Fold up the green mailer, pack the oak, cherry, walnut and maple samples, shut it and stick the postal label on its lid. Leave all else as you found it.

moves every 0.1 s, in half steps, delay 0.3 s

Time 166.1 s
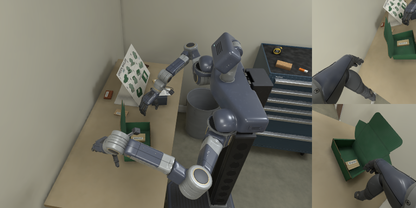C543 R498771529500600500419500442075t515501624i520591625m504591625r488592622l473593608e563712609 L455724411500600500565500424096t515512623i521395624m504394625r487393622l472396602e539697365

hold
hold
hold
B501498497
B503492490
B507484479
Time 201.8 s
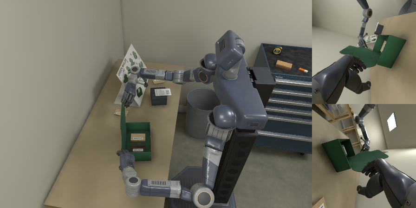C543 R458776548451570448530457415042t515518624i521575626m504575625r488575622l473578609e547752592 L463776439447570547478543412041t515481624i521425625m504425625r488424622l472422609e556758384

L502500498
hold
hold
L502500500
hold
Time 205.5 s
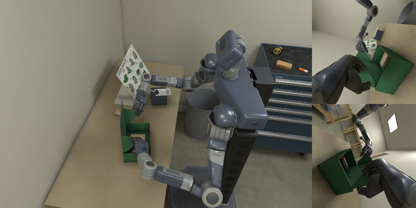C543 R476776529451570448530457415042t515518624i521575626m504575626r487575621l473578609e563764587 L479776460447570548478543412042t515481624i521425625m504424626r488425622l472422609e568766390

R482494580500502500500e486474526 L492500424e505486481
R479488586500504498500r500501500e483466531 L491500418r500500501e501482478
R482486568502504498500 L494500436498500500500e499484482
R493492531 L497500470
L501500494
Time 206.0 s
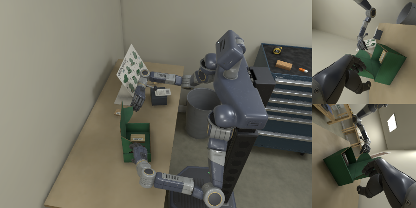C543 R474775539451570448530457415042t515518624i521575626m504575626r487575621l473578609e562762590 L478776450447570548478543412042t515481624i521425625m504425626r487424621l472422609e569764388

L502498500
hold
hold
hold
R502500498
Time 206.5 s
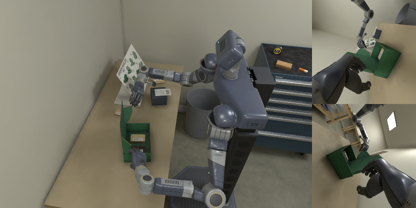C543 R471773548451571449528457414042t515518624i521575626m504575626r487576621l473578609e560758593 L477776442447570547478542412042t515481624i521425625m504425626r487424622l472422609e569762386

hold
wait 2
R504462499500520488500t500492501i500509500m500509500r500508500l500508500 L521506517485492496500
R506426499502540475500t500483501i500517500m500517500r500516500l500513499 L538512537470484490500
R510408500502546471500t500483500i500517500m500517500r500517500l500512498 L550512549464480489500
R510406496502546471500e518466536 L553514555466480491500
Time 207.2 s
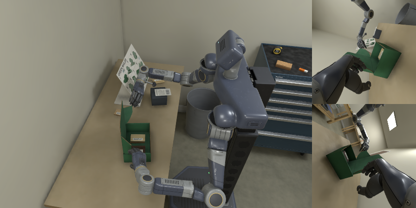C543 R471774548451571449528457414042t515518624i521575626m504575626r487576621l473578609e560758593 L477776442447570547478542412042t515481624i521425625m504425626r487424622l472422609e569762386

R505410493502546471500l500503499e506450542 L543516556468482491500
R500416490502546471500t500499500e495438543 L531514556472486492500
R493424479500548472500e478426540 L513514557483492497500
R484432464500548472500 L498516555
R469442442500546472500l500501500 L492526542
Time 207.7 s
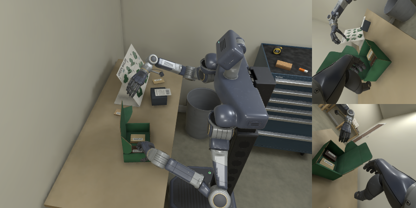C543 R472749548455585473475459412078t515500624i521593626m504593626r487594622l473592608e565751601 L489781455449585512497512401042t515481624i521425625m504425626r487424622l472422609e574760383

R454452422502544473500 L494534525
R445464407502542475500l500502500 L498522510
R440474402500542476500e385408447
R438480402500542476500e387418424 L502500500
R439480404500542476500e392426403
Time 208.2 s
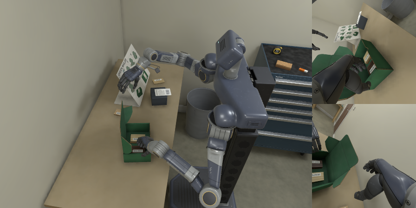C543 R464734534472595491432473432078t515500625i521593626m504594626r487594622l473594607e550727607 L488788466450586506500507400042t515481624i521425625m504425626r487424622l472422609e566763387

R439482404502542475500e403434385 Le495498495
R441486408503540477500e418442373
R457506416502530484500e443472391
R475532427500520490500e463498417
R491554443499510494500e477514445 L504498501
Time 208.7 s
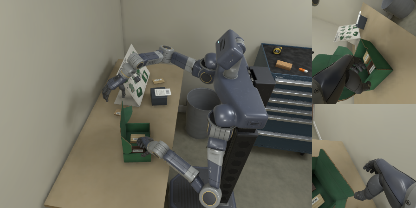C543 R448729508493600499407493463078t515500625i521593626m504594626r487594622l473593608e520704585 L488788466450586506500507400042t515481624i521425625m504425626r487424622l472422609e567762387

R499558458e487524468
R503538477e493520483
hold
hold
hold
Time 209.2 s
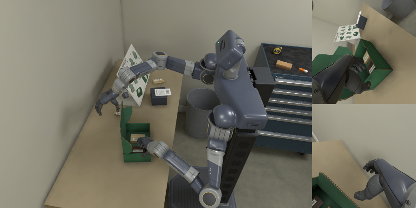C543 R443739491500600500403500475078t515500625i521593626m504594626r487594622l473593608e510702564 L488788466450586507500507400042t515481624i521425625m504425626r487424622l472422609e567762386

hold
hold
hold
R503498504
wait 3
L499516494t500496501i500505500m500506500r501505500l500507500
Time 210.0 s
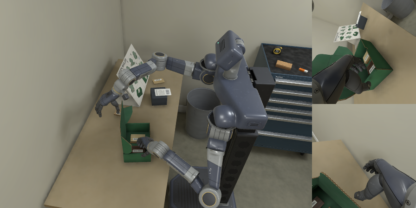C543 R443739491500600500403500475078t515500625i521593626m504594626r487594622l473593608e510703564 L488788466450586507500507400042t515481624i521425625m504425626r487424622l472422609e566763386

L498534490
L501536492t500496500i500505500m500506499r500506500l500507500
L502530500t500495500i500505500m500506500r500505500l500506500
L502522502t500495500i500505500m500505500r500505500l500505500
L502512502i500505500m500505500r500506500l500505500
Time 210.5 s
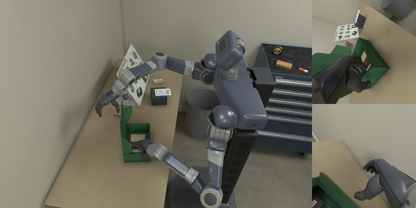C543 R443739491500600500403500475078t515500625i521593626m504594626r487594622l473593608e510703564 L488793464450586507500507400034t515478625i521429625m504430626r488429622l472428609e568763387

Lt500495500i500505500m500506500r500506500l501505500
R504498501 L502500500t500495500i500505500m500505500r500506500l500505500
R514498496 Lt500495500i500505500m500505500r500506500l500504500
R523500494 Lt500495500i500505500m500506500r500506500l500504500
R532500495501500496500 L502502500t499494500i500505500m500505500r500506500l500504500
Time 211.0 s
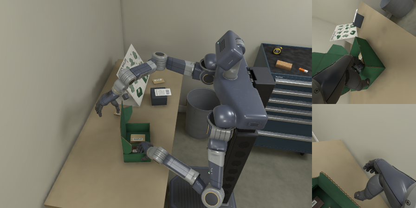C543 R443739491500600500403500475078t515500625i521593626m504594626r487594622l473593608e510703564 L488797464450586507500507400020t515471625i521436625m504438626r488437622l472436609e570764387

R538502500503502491500 L502504502t499494500i500505500m500506500r500506500l500504500
R549506503504500487500 L502506500t500496500i500506500m500500499r500500499l500504500
R559510503503500483500 L502508500t500499499i500506500l500504500
R565518502505500481500e501502504 Lt501489496i500504498m500504498r500503499l500506500
R565522502507500479500e500502502 Lt503474490i499512494m500509497r501503499
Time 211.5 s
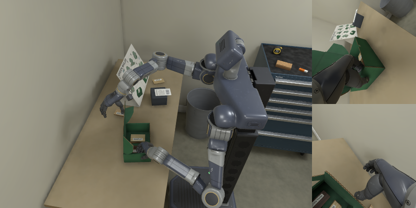C543 R450740491504600501403504476078t515501625i521593626m504594626r487594622l473593608e510703565 L488797465449586507500508400008t515466625i521443626m504444626r487444623l472442609e570764388

R559526503507500477500t500498500e500506500 Lt506462481i498519490m501512495r501505498
R549528503505500477500e497510492 Lt506460478i498521489m501512494r501506497
R538528500505500479500t501497500e496512490 Lt506461479m501513494
R531528501505500481500t501496499e496514490
R527532502504500485500e499514496
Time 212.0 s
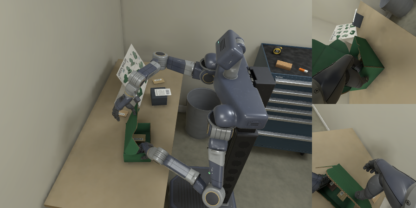C543 R466745491521598505405521476076t514502625i521593626m504594626r487594622l473593608e511704566 L488798464449586507500507400004t514463624i522445625m504444625r488443622l472448609e571764388

R525536502503500491500 Ll502501500
R522536501
R520534501499500504500t502497500
R518534501498500510500
R515532504497500517500t502498500
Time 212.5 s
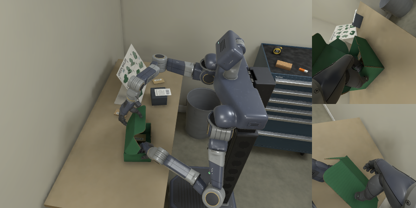C543 R474753492536593509410537477078t514500624i521593626m504594626r487594622l473593608e510707565 L488798464449586507499507400004t514463624i521445625m504444625r487444621l472449609e571764388

R507528503495500523500t502500500
R502526502493500523500
R502516500
R502508500497500507500t501501501
Rt501502501
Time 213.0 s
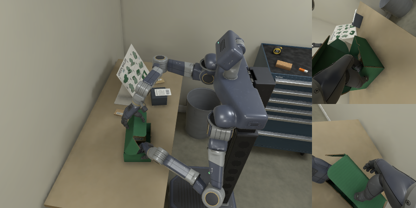C543 R477761492524597507406525477080t515498624i521593626m504594626r487594622l473593608e512712569 L488798464449586507499507400004t514463624i521445625m504444626r487444622l472449609e571764388

Rt501503501
R500500500500500502500
hold
R502502502t500501500i500494500m500494500r500493500l499493502
R507502505499506506500i500489500m500489500r500488500l499488502
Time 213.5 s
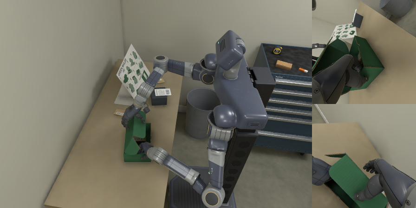C543 R477762492521598505405521476080t515498624i521593626m504594626r487594622l473593608e513714571 L488798464449586506499507400004t514463624i521445625m504444626r487444622l472449609e570764388

R509502507498510510500i500489500m500489500r500488500l500487501 Lt507462479r501506498l501502499
R505504507498508512500i500489499m500488499r500488500e506500515
R501506506498504510500i500489499m500487499r500488500l500493499e506500513
R499506506498504510500i500501500m500488500r500488500l499492500
R499506508498504510500t499510501i500498500m500501500r500498500l499499500
R499506508498504510500t499511501l500502500
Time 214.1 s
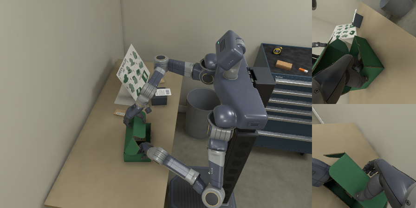C543 R478763493516599503403516481068t515499624i521582625m504581626r487581622l473579610e514714573 L488798464449586506499507400004t514463624i521445625m504444626r487443622l472450609e570764388

R495508509500504510500t499512501i500495500m500502499r500502500l500502500
R493506509500504510500t498507500m500498499
R491504509500504510500i500495500
R491504509500504510500t497505500i500495500m500497500r500498500l500498500
R493504509498504510500t497506499i500495499r500497500l500497500
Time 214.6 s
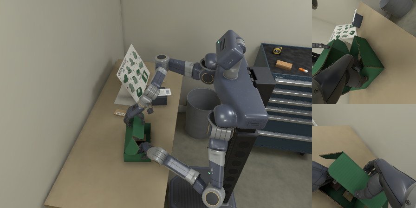C543 R477764494508600501402508484059t517504625i521579625m504578625r487574622l472576609e515715575 L488798464449586506499507400004t514463624i521445625m504444626r488443622l472450609e571764388

R493502509498504512500t497507499i500495499m500497500r500497500l500497500
R492502511500504512500t496507500m500497500r500497500l500497500
R492502511500504510500t496507500i500494500m500496500r500496500l500496500
R491502509500504510500t497507500i500494500m500496500e503500508
R491502509500504510500t497507500i500494500m500496500r500498500l500497500e503500506
